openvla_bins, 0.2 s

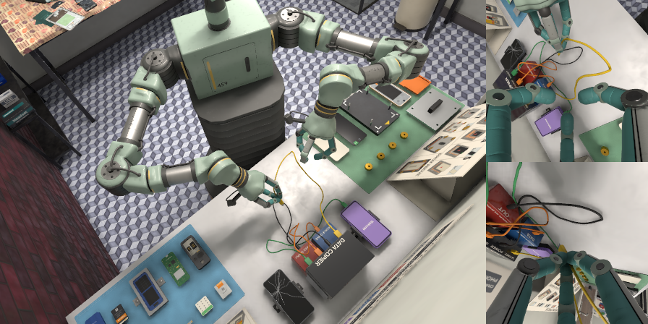R 105 110 1038, 72 40 57, 11 -88 47, 0, tips 0 -7 146, 6 3 148, -5 2 148. L 189 -13 969, -18 79 59, -49 -59 64, 32, tips 0 24 132, 21 -12 133, -21 -12 133. Base. Camera 1873, -12 -47 -87

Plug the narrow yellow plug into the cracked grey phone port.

109 156 119 101 126 123 20 128 128 128 128 128 128 128 128 128 126 129 127 128 128 128 59 128 128 128 128 128 128 128 128 128 128 128 128
